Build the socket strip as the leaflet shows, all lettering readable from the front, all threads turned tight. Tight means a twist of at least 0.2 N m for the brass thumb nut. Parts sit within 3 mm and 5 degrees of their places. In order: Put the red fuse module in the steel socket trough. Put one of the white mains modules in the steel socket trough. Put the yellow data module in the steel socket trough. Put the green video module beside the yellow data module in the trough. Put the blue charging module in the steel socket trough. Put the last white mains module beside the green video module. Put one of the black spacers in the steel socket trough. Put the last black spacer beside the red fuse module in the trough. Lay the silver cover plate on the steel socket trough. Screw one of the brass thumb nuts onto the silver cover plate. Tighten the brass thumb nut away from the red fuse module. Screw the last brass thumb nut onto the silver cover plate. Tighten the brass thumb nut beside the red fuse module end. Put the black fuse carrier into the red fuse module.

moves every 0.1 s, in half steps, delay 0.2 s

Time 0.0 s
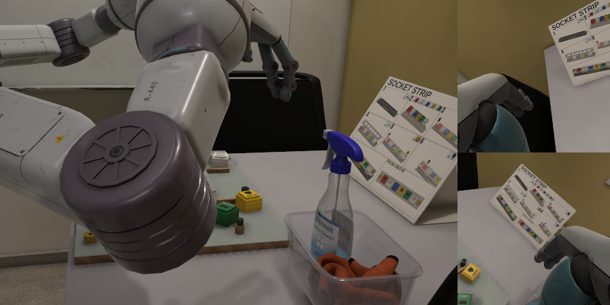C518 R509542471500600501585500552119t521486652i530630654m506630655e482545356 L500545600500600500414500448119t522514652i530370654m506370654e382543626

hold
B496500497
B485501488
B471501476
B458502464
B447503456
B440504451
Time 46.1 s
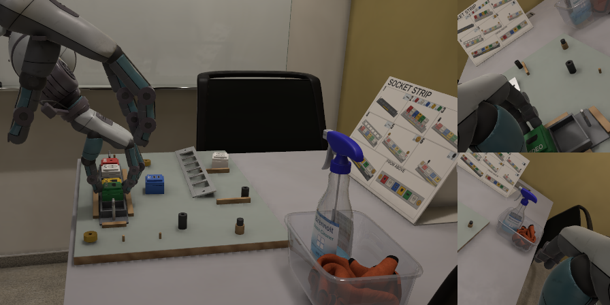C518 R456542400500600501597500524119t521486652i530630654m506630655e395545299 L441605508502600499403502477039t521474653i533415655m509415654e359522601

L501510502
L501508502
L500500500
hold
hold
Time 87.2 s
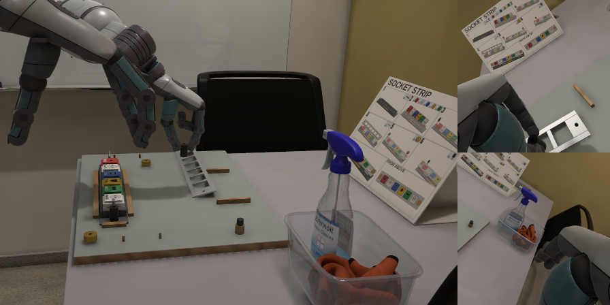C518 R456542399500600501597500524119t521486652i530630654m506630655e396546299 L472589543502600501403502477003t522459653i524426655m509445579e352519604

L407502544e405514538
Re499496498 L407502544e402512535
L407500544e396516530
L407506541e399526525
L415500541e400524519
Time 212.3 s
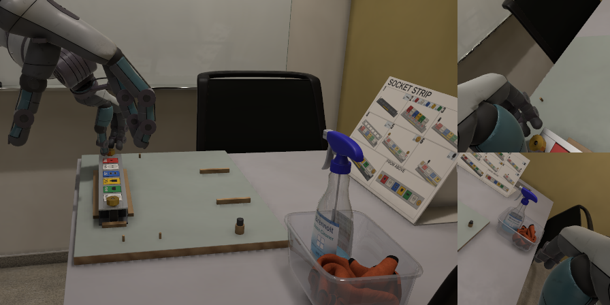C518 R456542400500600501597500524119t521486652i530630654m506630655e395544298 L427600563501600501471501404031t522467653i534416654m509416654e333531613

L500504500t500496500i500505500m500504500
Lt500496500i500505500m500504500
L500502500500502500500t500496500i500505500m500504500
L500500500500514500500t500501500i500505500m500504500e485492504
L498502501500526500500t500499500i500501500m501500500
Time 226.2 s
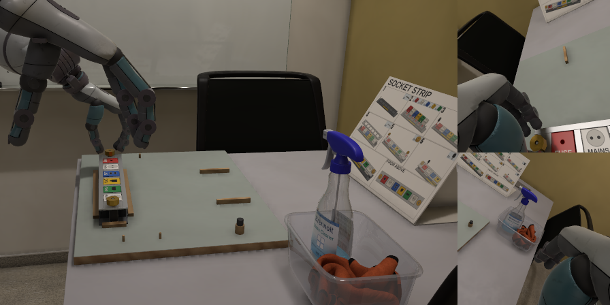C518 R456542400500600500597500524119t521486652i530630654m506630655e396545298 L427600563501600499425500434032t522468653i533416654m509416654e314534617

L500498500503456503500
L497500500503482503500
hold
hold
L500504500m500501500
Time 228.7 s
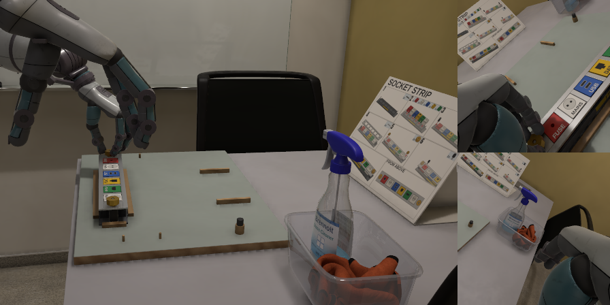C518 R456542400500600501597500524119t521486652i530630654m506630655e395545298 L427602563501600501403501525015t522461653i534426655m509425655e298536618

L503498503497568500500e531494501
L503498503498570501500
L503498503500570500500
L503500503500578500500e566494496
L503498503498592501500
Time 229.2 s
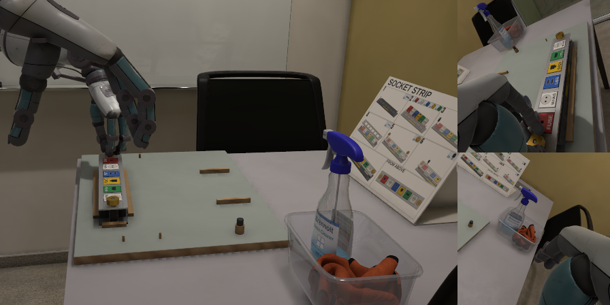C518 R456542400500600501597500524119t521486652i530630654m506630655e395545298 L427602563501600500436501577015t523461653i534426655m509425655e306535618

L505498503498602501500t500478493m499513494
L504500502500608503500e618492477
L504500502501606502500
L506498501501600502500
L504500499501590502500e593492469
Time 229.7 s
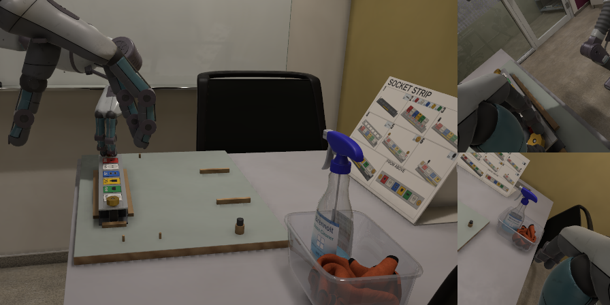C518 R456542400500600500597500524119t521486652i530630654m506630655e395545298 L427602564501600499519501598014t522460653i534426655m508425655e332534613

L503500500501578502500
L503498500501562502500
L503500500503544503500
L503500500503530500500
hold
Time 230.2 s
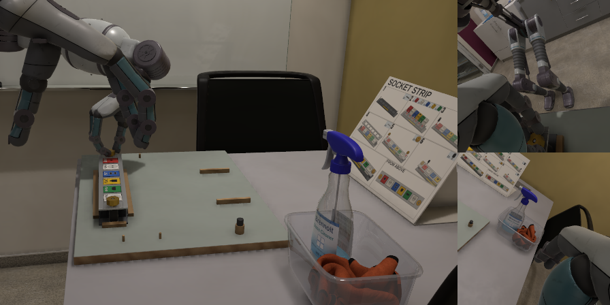C518 R456542399500600501597500524119t521486652i530630654m506630655e395545298 L427602564500600498578501562014t522460653i534425655m508425655e348534608

L503500500501504502500
hold
hold
L501498502t500489497i499508498m500507497
L501496502t500499500i500501500m500501500e502488499
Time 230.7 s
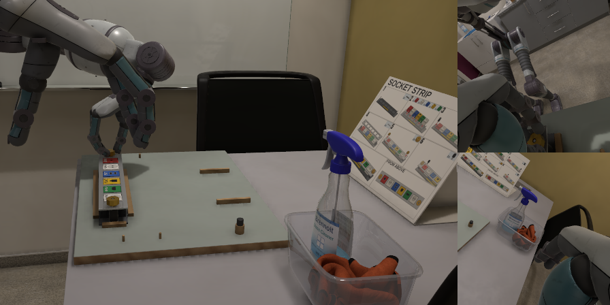C518 R456542400500600501597500524119t521486652i530630654m506630655e395545298 L428602564499600499584501555014t522460653i534425655m508425655e349534607

L501494502t500501500i500499500m500499500e502488499
L502494499500496500500e500494500
L500494500500476500500t500501499i499500499m500500499
L501494502500452500500i499499499m500500499
L500496503500424500500t500504500i500496500m500496500
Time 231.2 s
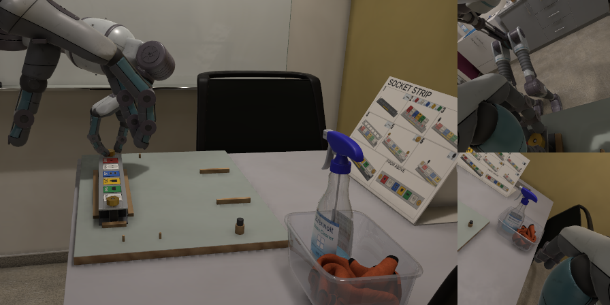C518 R456543399500600501597500524119t521486652i530630654m506630655e395545298 L428601563499600499582501557018t522461653i534423655m508423655e348532607

L498498501500400500500t500507501i500491500m500492500e413504532
L496500501500388500500i500491500m501493500
L496500501499386498500i500496500e384504532
L497498500497390497500
L497498500497394497500i500502500
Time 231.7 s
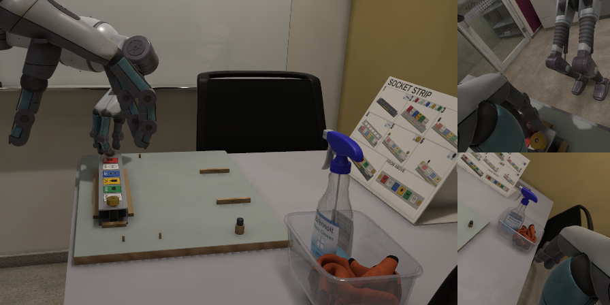C518 R456542400500600501597500524119t521486652i530630654m506630655e395545298 L428601564499600501515500599032t522467653i534414655m508416655e326534615

L497498500497406497500e402502512
L499500498497418497500
L499498498497426497500
L499502498499430498500
L499500498500432500500
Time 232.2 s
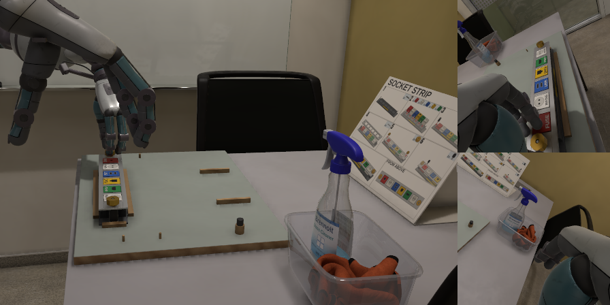C518 R456542400500600501597499524119t521486652i530630654m506630655e395545298 L427600564500600500439500579032t522468653i534416655m509416655e307534618

L497500497502434499500
L499500498500434497500e480496501
L499500498500434497500
L500500497502434499500
L500502497503434500500
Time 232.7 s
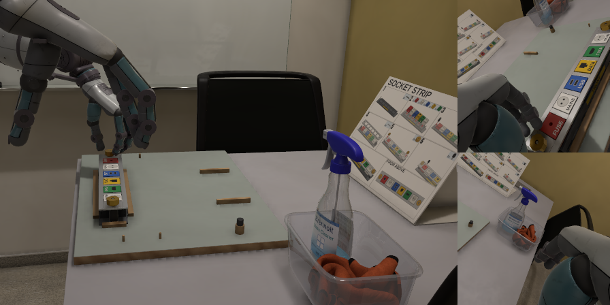C518 R456542400500600501597500524119t521486652i530630654m506630655e395545298 L427600564500600499402501522032t522468653i534416655m509416655e297535618

L502500499503428500500
L502500499502422499500
L502500499502418499500
L502502499501410502500e596482492
L502500499503402503500
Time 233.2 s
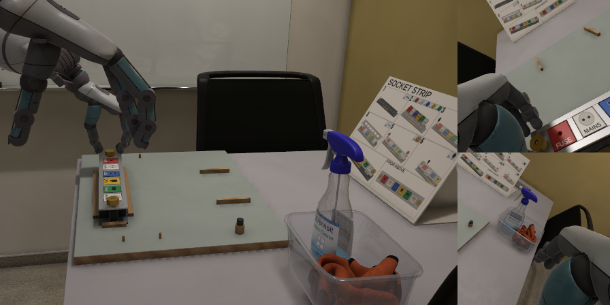C518 R456542400500600501597500524119t521486652i530630654m506630655e395545298 L427600563501600499407501464032t522468653i534416655m509416655e304534618

L502498499504412502500
L500500497505432503500
L500500500504460502500
L500500500503484503500
hold
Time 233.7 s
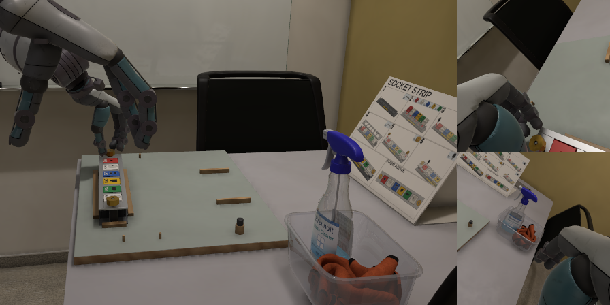C518 R456543399500600500597500524119t521486652i530630654m506630655e395545298 L427600563501600500461501408032t522468653i534416655m509416655e330532614

hold
L499504498t500499500i500502500m500501500
L499506498t500495500i500505500m500505500
L500506500i500506500
L500506500t500495500i500506500m500505500
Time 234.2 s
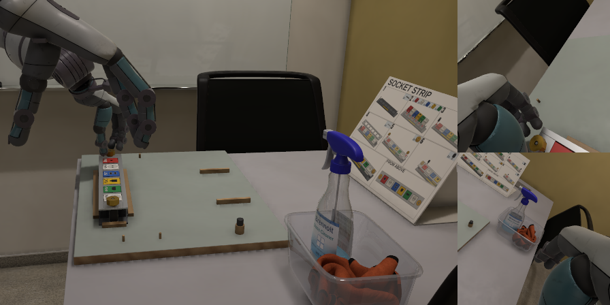C518 R456542400500600501597500524119t521486652i530630654m506630655e395545298 L427601563500600501464501407031t522468653i534417655m509416655e331532613

Lt500495500i500506500m500505500
L500502500500502500500t500501500i500506500m500505500
L500500500500512500500i500501500m500505500e485492504
L500500500500524500500t500497499i499502499m500500499
L500500500499540498500t500488497i499506498m500504498
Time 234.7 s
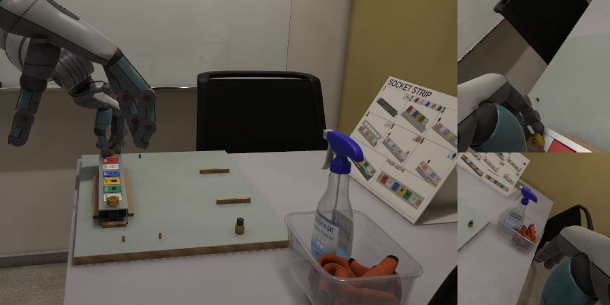C518 R456542400500600501597500524119t521486652i530630654m506630655e395545298 L427602563500600501464501407019t522463654i534424655m509423655e331532613

L497500500499554498500t501479494i498511496m500507496
L498498501499570498500m500508497
L498498501499582498500t501480494i498511496m500509496
L498498501499588498500t500478493i498511496m500509496e404508511
L498498501497588497500t499477492i498512496m500509496
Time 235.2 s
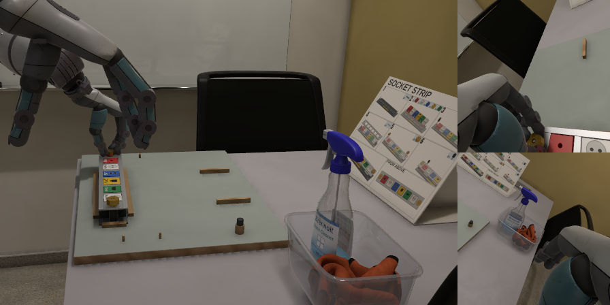C518 R456542400500600501597500524119t521486652i530630654m506630655e395544298 L427602563500600501424501435014t524460653i534426654m509426654e313534617

L501498502497582497500
L501498502497574497500t497478493
L500498500497570500500
L500498500497568500500
L502496499499566498500t494479492i497514495e498494501
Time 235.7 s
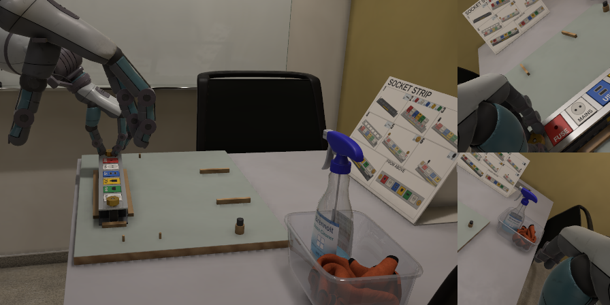C518 R456542400500600501597499524119t521486652i530630654m506630655e395545298 L427602563501600501400501497013t526460653i534426655m509427653e299536618

L502496499499564498500
L502496499499562498500
L499498498500490500500
Lt491478492m500506497
hold
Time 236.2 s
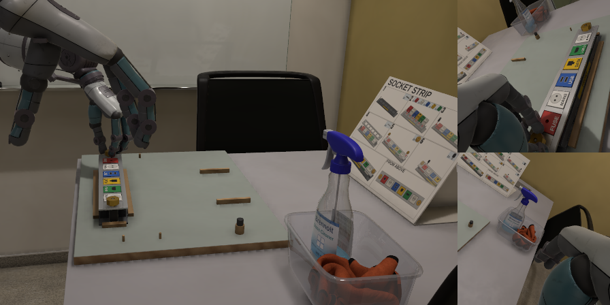C518 R456542400500600501597500524119t521486652i530630654m506630655e395545298 L427602564501600500415501553013t528459653i534424655m508428653e299535618

hold
hold
L500500500500506500500
L500498500500510500500
L500498500500514500500
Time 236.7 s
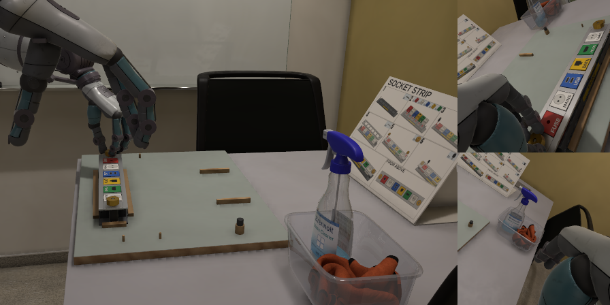C518 R456542400500600501597500524119t521486652i530630654m506630655e395545298 L427602564501600500408501539013t524459653i534425655m508427654e298536618

L502498499500514500500
L500498500500514500500t493479492i498514495
L500500500500500500500
hold
hold
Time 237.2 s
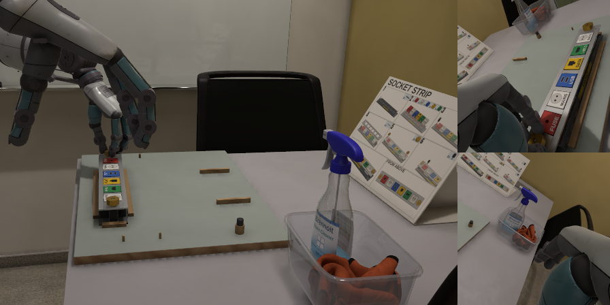C518 R456542400500600501597500524119t521486652i530630654m506630655e395545298 L427602564501600500412501548013t524459653i534424655m508427653e298536618

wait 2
Lt494480493
Lt496490497i499506498m500503499
L500502500t500501500i500499500m500499500
hold
L500500500m500499500
Lt499500500i500499500m500499500
L500498497t499501500m500498500
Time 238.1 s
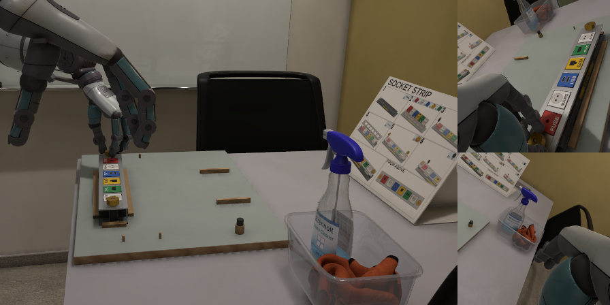C518 R456542400500600501597500524119t521486652i530630654m506630655e395545298 L427602564501600500411501546017t525462653i535423655m508426654e298536618

L499496498t499505500i500494500m500493500
L500492500t498510500i499491500m501487501
L500484500t498509500m501486501
L500474500t498504500i499496500m501494501
L498468501
L498466501m500502500
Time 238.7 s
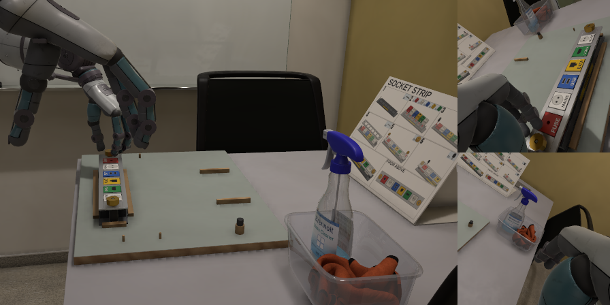C518 R456542400500600501597500524119t521486652i530630654m506630655e395545298 L427599564501600500411501546038t523471653i534414655m509412655e298536618

L500478500
hold
hold
L500500500
hold
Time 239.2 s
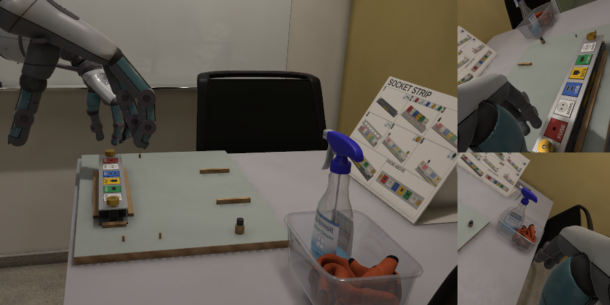C518 R456542400500600501597500524119t521486652i530630654m506630655e395545298 L427594564501600500411501546037t522470653i533413655m509413655e297535618

Lt499504501i499494501m500505497
Lt499517502i496480502m498520483
Lt499532501i493469501m499532460
Lt501533499i491466497m500524454
Lt501528497i493476496m501511463
Li495488496m501502477
hold
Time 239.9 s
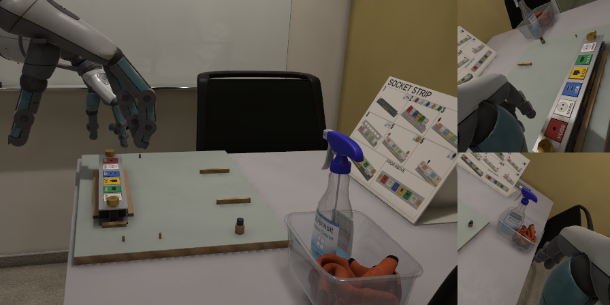C518 R456542400500600501597500524119t521486652i530630654m506630655e395545298 L427594564501600500411501546072t521503654i525377655m508445610e297535618

Lm500500494
Lt500501500m500500498
hold
hold
hold
L514492486502496499500t500491502i500504501
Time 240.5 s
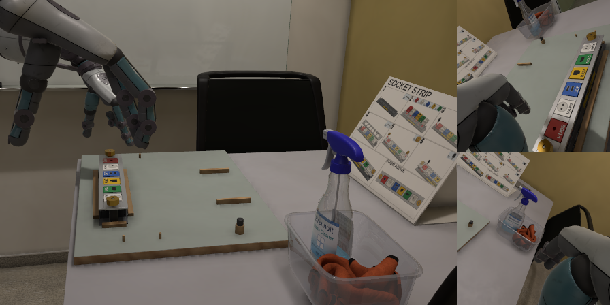C518 R456542400500600501597500524119t521486652i530630654m506630655e395545298 L427594564501600500411501546084t522514652i522375654m508446593e297535618

L527486470503492497500t500488502i500507501
L544490452505486496500t500486501i500509500
L556496442507482497500t499488500i499506499e574480497
L567500430511478494500t499490500e593472492
L573500425511476494500t500490500i500504499
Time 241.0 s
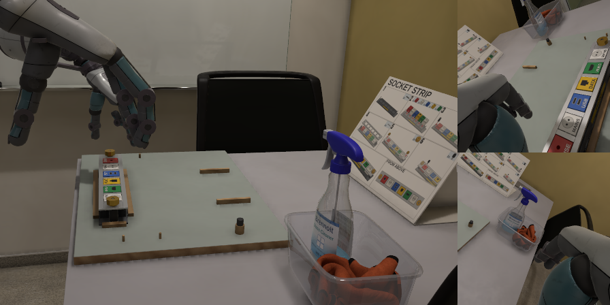C518 R456542400500600500597500524119t521486652i530630654m506630655e395545298 L434592557503600502408502539065t522501654i522386657m508446593e304534618

L574500420511476494500t500490500i500507499
L575502421511476494500t500490500i500510500
L577502420511474494500t500490500i500510500e631478459
Re499502498 L577500420511474494500t500491500i500511500
L577500420512476496500t500491500i500511500e632482437
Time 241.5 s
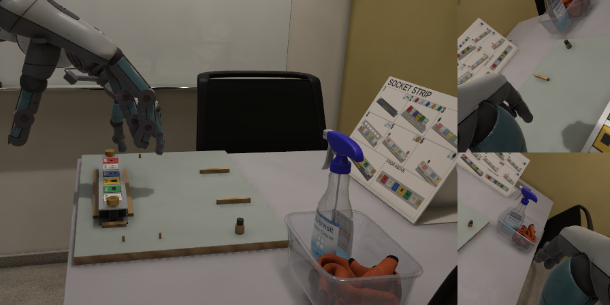C518 R456542400500600500597500524119t521486652i530630654m506630655e395545298 L453592537505599512402503518044t521486653i521396655m508446593e334528612

L577496420513476494500t500491500i500511500e632492427
L574508423513474497500t500491500i501511500e630496419
Re496498495 L578500422513476497500t500491500i501506500e622484407
L577504420513476500500t500497500i501506500e619486396
Re495494497 L580496420513476497500t500497500i500503500e611488390
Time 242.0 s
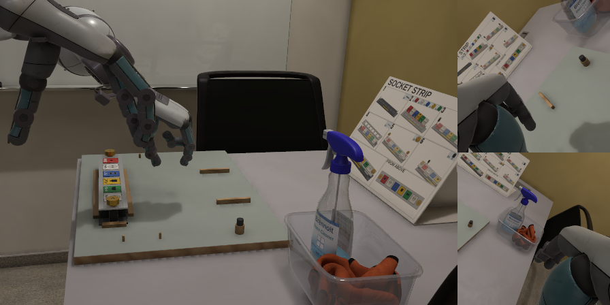C518 R456543400500600500597500524119t521486652i530630654m506630655e396545299 L473592516504597523400505495022t521472654i522413655m508446593e368523595

L575504421513476500500t501495499i501507499m500500499e605496382
L578506422513476500500t500499500i500501500m500499500e597500375
L581498422513476500500m500499500e588500370
L575502424513476500500t500501500m500500501e578508368
L567500430511476501500e565506370
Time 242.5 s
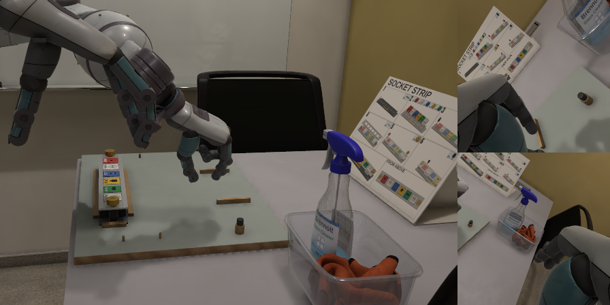C518 R456543400500600500597500524119t521486652i530630654m506630655e395545298 L496593494497594535404507472015t521467653i523418655m508445593e402521558

L558502441511478501500
L546508455508484501500
L532512469504490499500
L517508486
L505502496502500499500
